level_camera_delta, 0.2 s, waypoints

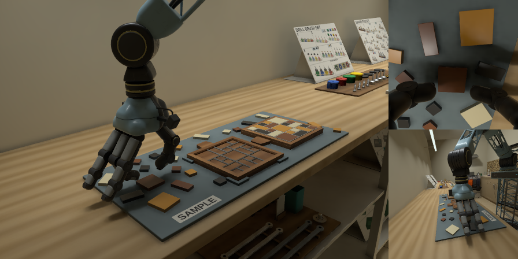R -114 339 650, 0 100 0, -71 0 -71, 47, tips 0 -36 158, 30 118 163, 0 34 160, -30 124 157. Camera 376, -1 35 94, 100 3 0

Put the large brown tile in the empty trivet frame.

R500514501500500500501t500500500i500507494m500501500r500500500
